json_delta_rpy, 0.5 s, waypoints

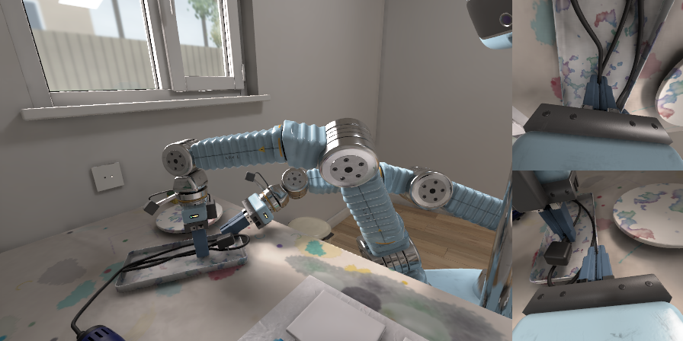R 82 612 22, -26 85 -45, 95 30 0, 6. L 5 659 21, -2 -3 -100, 97 26 -2, 6. Camera -481 493 348, 96 5 -28, 3 -100 -7

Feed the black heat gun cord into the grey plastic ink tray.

{"right": {"position": {"x": -0.5, "y": 0.6, "z": -4.3}, "rotation": {"roll": -0.3, "pitch": 0.0, "yaw": 0.3}, "grip": 0.07}, "left": {"position": {"x": 11.7, "y": 12.4, "z": -2.0}, "rotation": {"roll": 0.2, "pitch": -2.8, "yaw": 5.5}}}
